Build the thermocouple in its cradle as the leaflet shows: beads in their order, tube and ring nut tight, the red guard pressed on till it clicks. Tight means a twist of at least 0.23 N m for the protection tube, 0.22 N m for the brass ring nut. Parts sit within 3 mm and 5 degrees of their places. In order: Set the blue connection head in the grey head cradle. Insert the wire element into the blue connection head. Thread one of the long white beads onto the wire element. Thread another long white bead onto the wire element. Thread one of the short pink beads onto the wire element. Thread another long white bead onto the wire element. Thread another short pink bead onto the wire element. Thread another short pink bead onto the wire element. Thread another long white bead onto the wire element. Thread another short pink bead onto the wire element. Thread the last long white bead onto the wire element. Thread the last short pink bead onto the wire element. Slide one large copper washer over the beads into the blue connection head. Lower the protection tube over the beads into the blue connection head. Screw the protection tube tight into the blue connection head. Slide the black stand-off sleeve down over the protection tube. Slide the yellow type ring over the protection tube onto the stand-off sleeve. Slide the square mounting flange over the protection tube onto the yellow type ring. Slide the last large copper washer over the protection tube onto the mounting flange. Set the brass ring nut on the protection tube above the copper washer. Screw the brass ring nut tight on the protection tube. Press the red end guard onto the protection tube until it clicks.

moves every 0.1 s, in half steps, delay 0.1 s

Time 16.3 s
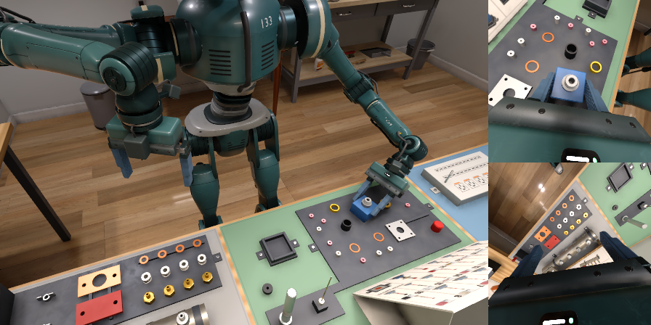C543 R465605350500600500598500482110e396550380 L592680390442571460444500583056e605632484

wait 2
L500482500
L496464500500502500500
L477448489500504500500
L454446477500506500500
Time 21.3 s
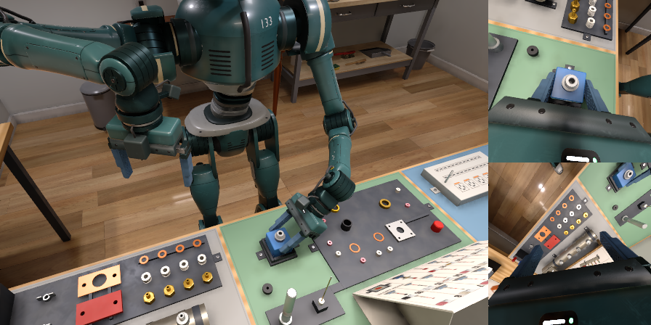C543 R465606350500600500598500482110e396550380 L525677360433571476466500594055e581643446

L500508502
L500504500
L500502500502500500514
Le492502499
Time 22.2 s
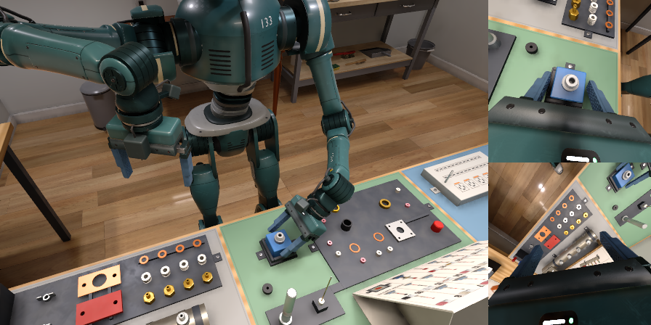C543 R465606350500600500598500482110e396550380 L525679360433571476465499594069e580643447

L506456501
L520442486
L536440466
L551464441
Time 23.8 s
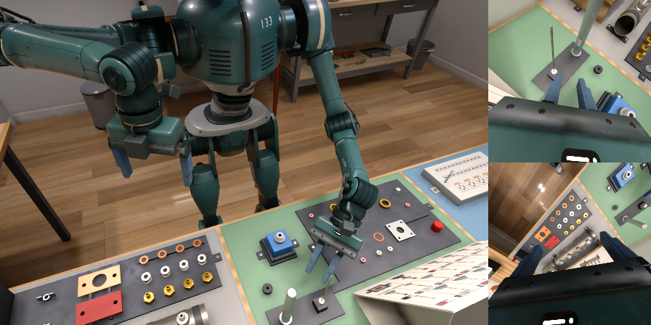C543 R465605350500600500598500482110e396550380 L545671331457571444420500561029e579639436

L515510474500464498500
L512508479500468498500
L510506483500474500500
L507504489500484500500
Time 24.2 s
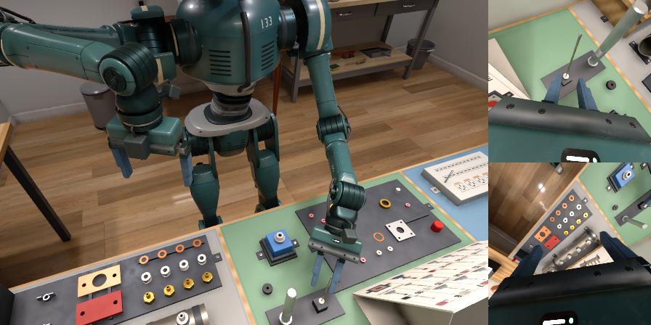C543 R465606350500600500598500482110e396550380 L548673326473571435407500538029e573641436

L503502494500492500500
L502502496500496500500
hold
hold
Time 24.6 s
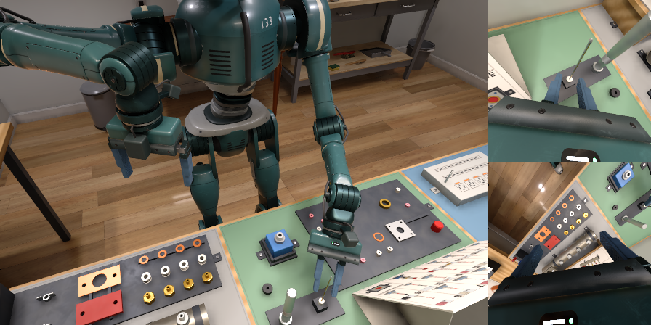C543 R465605350500600500598500482110e396550380 L549673324479571433404500530029e570641435

hold
L495506491500500500489
L492516483
L492520483
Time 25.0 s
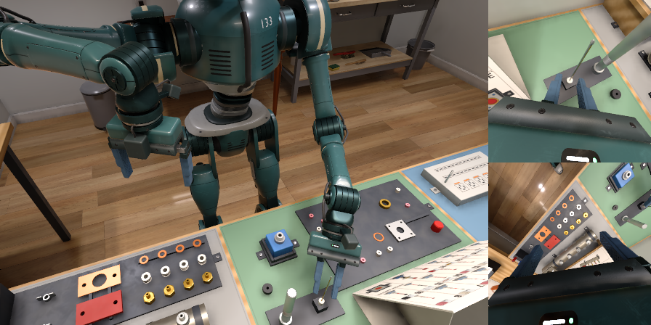C543 R465605350500600500598500482110e396550380 L548674323479571433404500529025e570641434

L493520487
L497516494
L500510498
L500506500
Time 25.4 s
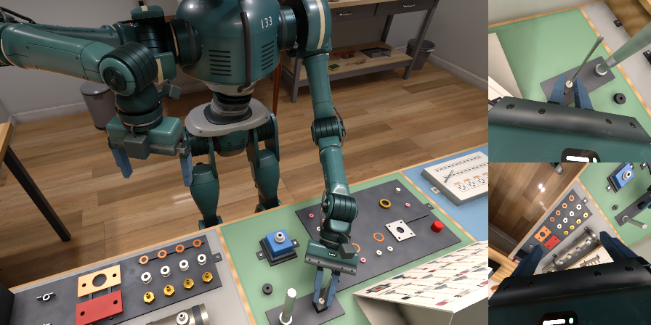C543 R465605350500600500598500482110e396550380 L547678320479571433404500530018e568640432

hold
L500502500
L500500500500498500489
hold
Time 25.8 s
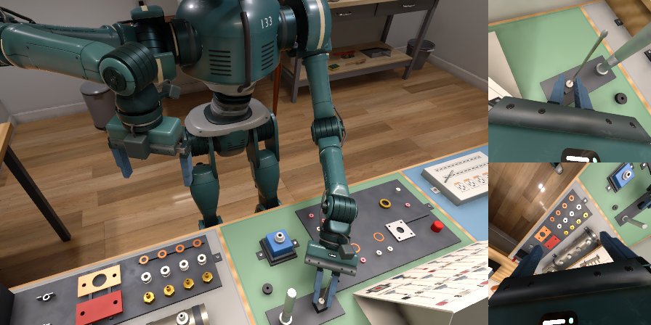C543 R465605350500600500598500482110e396550380 L547679320479571433404500529018e568640432

hold
hold
hold
L500500500500500500496
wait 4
L500480500
L500458502
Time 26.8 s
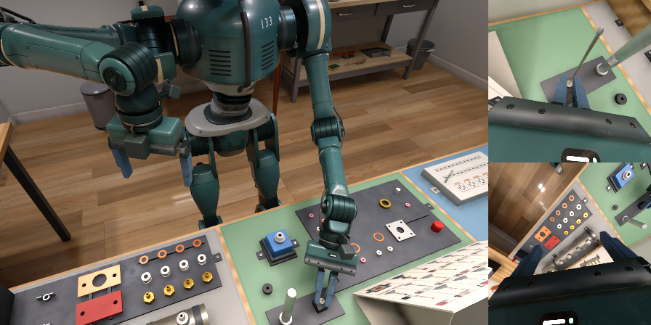C543 R465605350500600500598500482110e396550380 L547679320480571433404500529011e568640432

L497432510
L494420519500504500500
L491438529500516500500e519500510
L488470535500530500500e525502515
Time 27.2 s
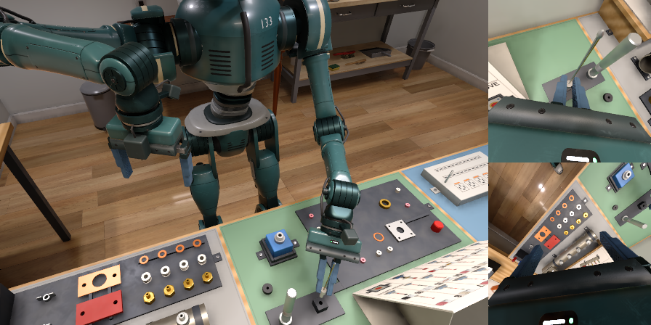C543 R465606350500600500598500482110e396550380 L547666322479571433404500530011e570640433

L485492543500536500500
L482498552500538500500
L479498558500538500500
L481498558500536500500
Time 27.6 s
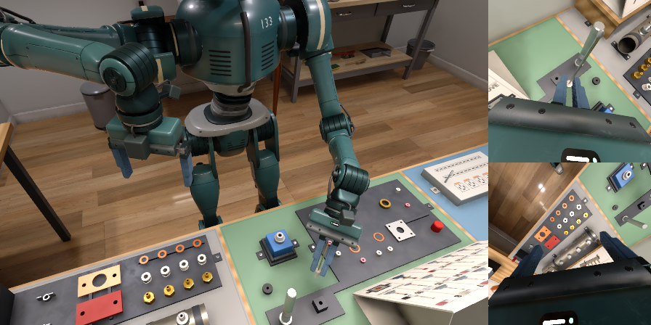C543 R465606350500600500598500482110e396550380 L544662332464571439414500552011e577640437

L481498558500536500500
L481500558502536500500
L483498559502536500500
L483498561500538500500e518500520
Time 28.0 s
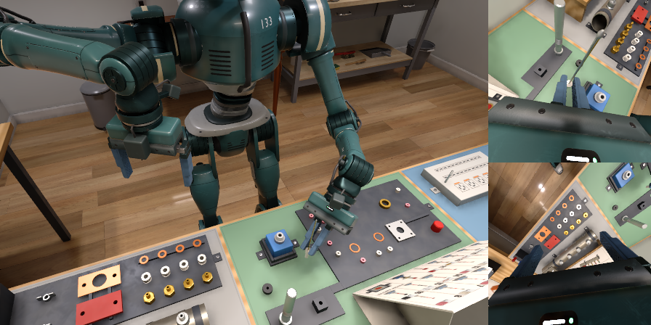C543 R465605350500600500598500482110e396550380 L540661345449571451432500573011e583641443

L483498561500538502500
L483500559502534502500
L487500549502530500500
L490498537500524500500
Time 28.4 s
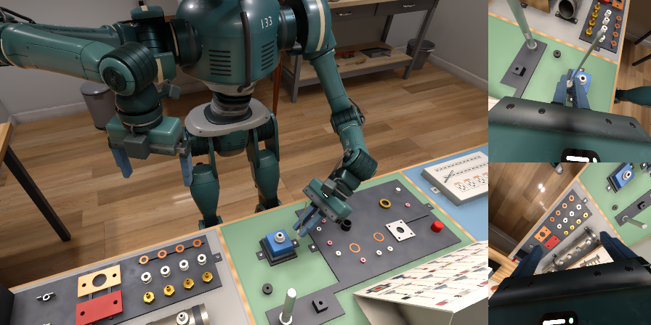C543 R465605350500600500598500482110e396550380 L536661358437570467454500589011e587640447

L493498523500514500500
L497500512500508500500
L499500506
L500500502
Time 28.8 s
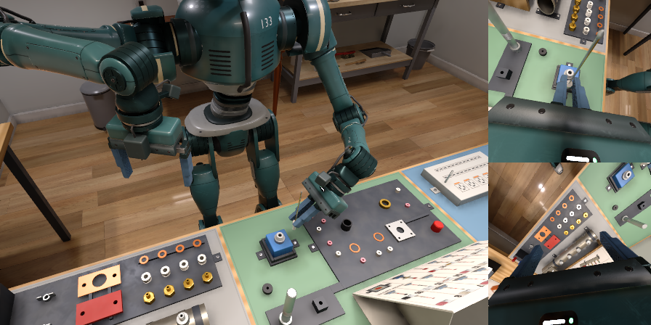C543 R465605350500600500598500482110e396550380 L535661364434570475465500594011e589640448

hold
hold
hold
L489502495
L475502491
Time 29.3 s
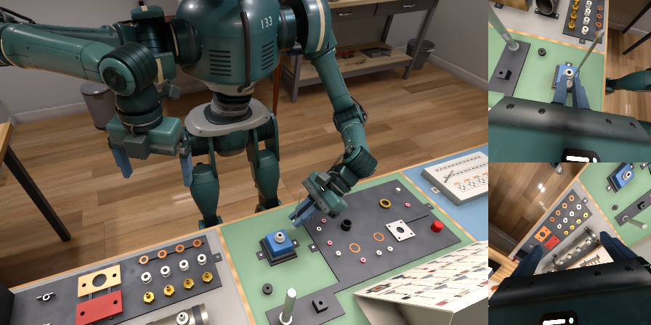C543 R465605350500600500598500482110e396550380 L535661364433571475465500594011e589640448

L469502489498500498500
L469504489
L471506489
L479506492498500500500
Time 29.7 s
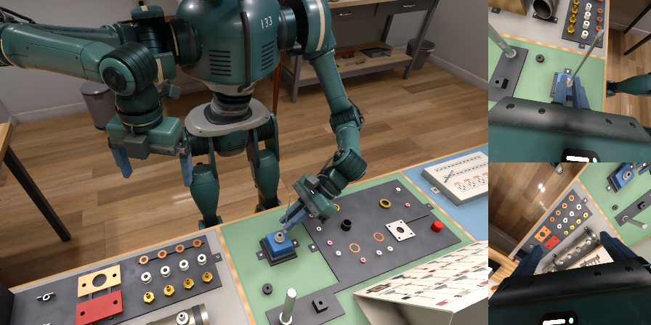C543 R465605350500600500598500482110e396550380 L528661361434571475466501594011e586640445

L488508497
L498514500
L500518500
L500520500
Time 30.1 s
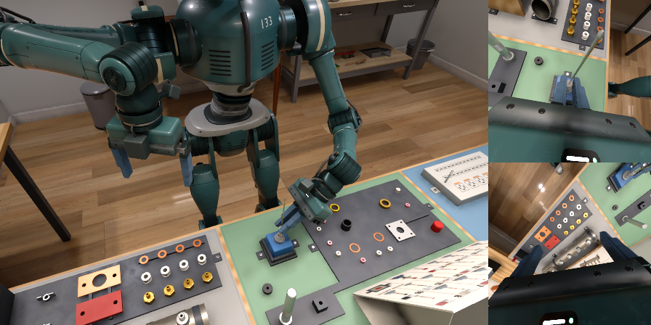C543 R465605350500600500598500482110e396550380 L526664361434571474466502594011e584641445

L500520500e489506505
L500516500
L500510500
L500504500500500500511
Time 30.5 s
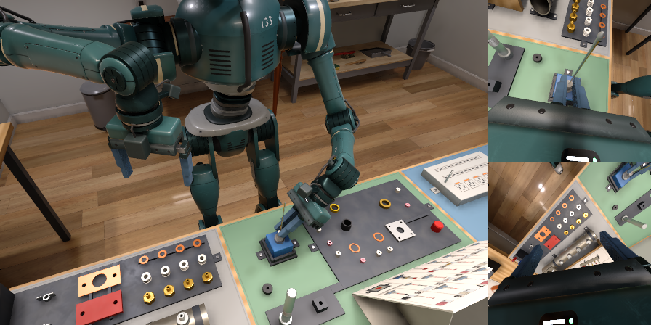C543 R465605350500600500598500482110e396550380 L526667361434571474466502594011e583642446

hold
L500500500
hold
hold
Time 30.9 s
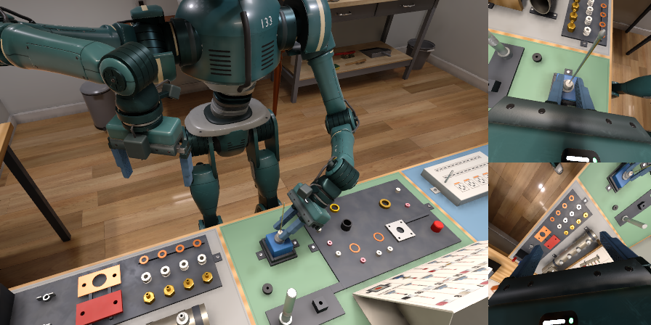C543 R465606350500600500598500482110e396550380 L526668361434571474466502594022e583642446

hold
hold
L519496508
L540494517500498500507
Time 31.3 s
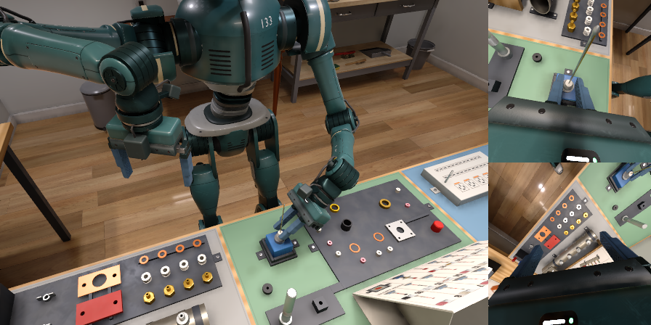C543 R464606350500600500598500482110e396550380 L526668361434571475466502594022e583642446

L565506527502490500500
L581520535502484500500
L590530540500478500500e532504578
L590536540500474502500
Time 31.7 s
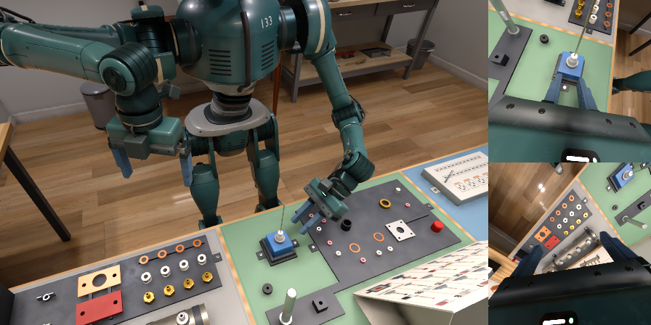C543 R465606350500600500598500482110e396550380 L541670367437571469458501591029e590641455

L577532535502478502500
L559524527502484500500
L538516516500488500500
L519510508500494500500
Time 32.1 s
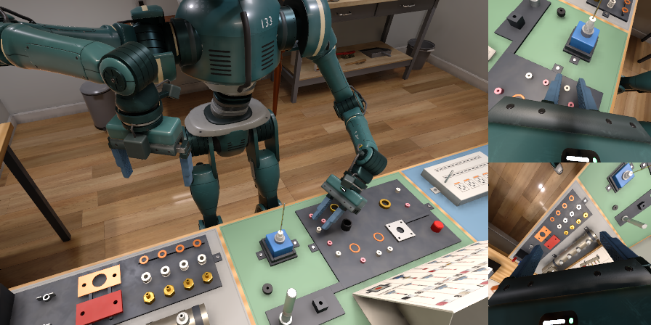C543 R465605350500600500598500482110e396550380 L556676374441571461444500583029e595641469

L510504503
hold
hold
hold
L494512497500498500492
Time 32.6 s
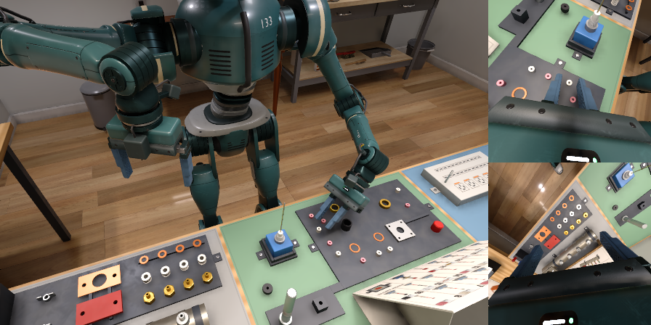C543 R465605350500600500598500482110e396550380 L558677375442571460443500582029e596641472

L489524495
L488528497
L494526497
L498518500
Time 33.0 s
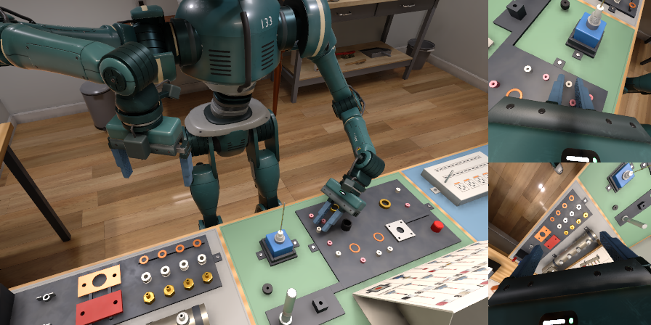C543 R465606350500600500598500482110e396550380 L557681374442571459442500582021e594642471

L498512500
hold
L500504500
L502502500500500500486
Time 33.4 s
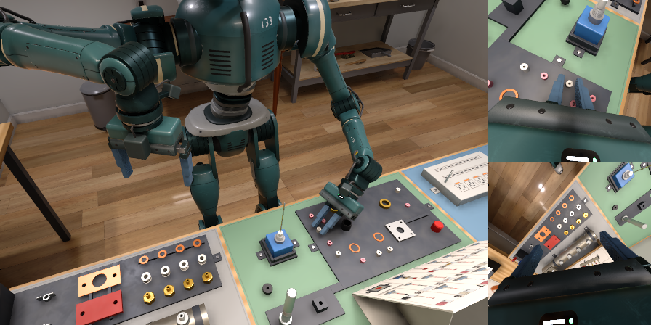C543 R465605350500600500598500482110e396550380 L556684374442570459442500582021e593642471

hold
hold
hold
hold
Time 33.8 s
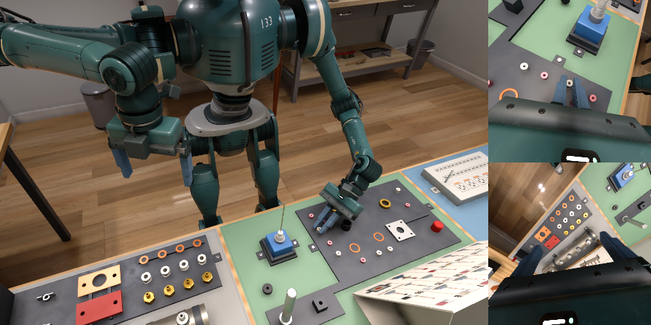C543 R465605350500600500598500482110e396550380 L556684374442570459442500582012e593642471

L500500500500500500495
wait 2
L498478500
L496454498500502500500
L491424493500506500500e512492483
L479404490500510500500e512490467
